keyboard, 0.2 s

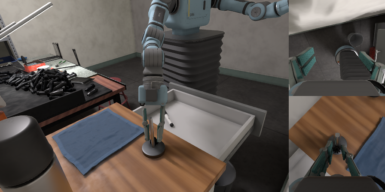R -5 346 406, -8 87 -50, -99 0 15, 25. L 714 239 798, 0 100 0, -86 0 -51, 120. Camera 511, -4 46 88, 100 9 0

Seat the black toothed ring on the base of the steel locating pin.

R> d2 r17 w15 z40
